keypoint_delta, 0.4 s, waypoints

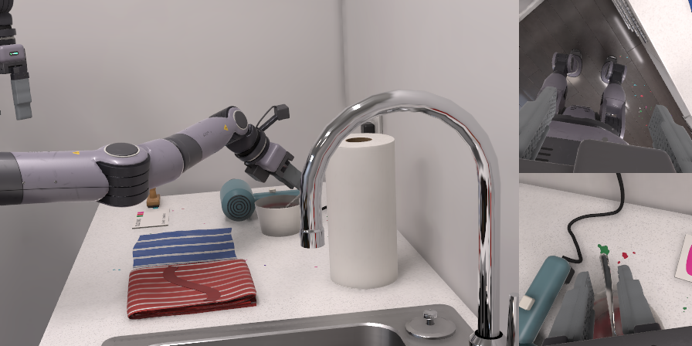R 51 373 1465, 60 66 44, 58 2 -82, 26. L -486 184 1403, 0 100 0, 77 0 -64, 94. Camera 465, -2 23 97, 100 7 0

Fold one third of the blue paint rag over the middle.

R497492497499501499499501499 L500500500
